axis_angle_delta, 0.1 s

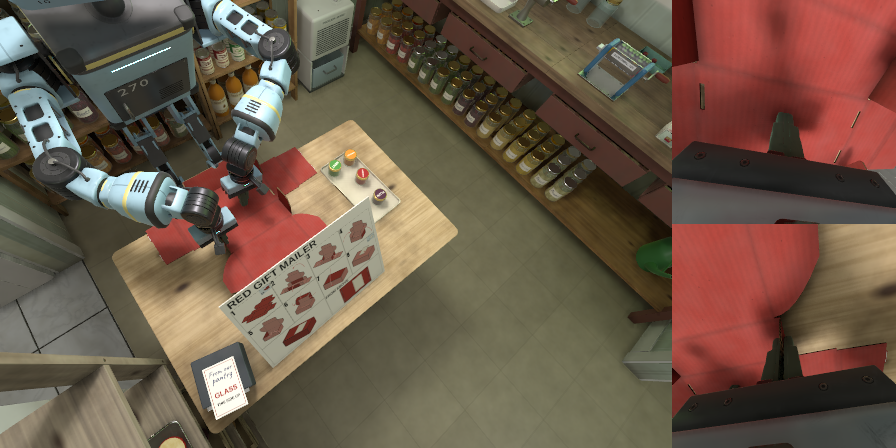R 648 -116 49, 6 0 -100, -4 -100 0, 3. L 559 10 16, 8 -18 -98, -5 -98 17, 0. Base. Camera 1050 -152 950, -24 33 -91, 65 75 10

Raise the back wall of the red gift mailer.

right position: -1.6 0.1 0.9; rotation: -0.13 0.89 0.44 0.7; gripper: 0.5
left position: 0.1 0.1 -1.0; rotation: 0.98 -0.17 0.14 0.2
base: 0.0 0.0 0.0
